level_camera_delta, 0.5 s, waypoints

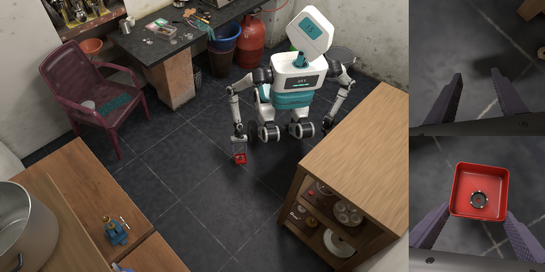R 187 1936 1313, 5 88 -48, -100 0 -10, 90. L 928 1946 1456, 20 98 2, 5 0 -100, 50. Base. Camera 2040, -4 79 62, 100 5 0

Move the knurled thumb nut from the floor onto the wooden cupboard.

R501500499500500500497 L499500500500500500500 B502500439
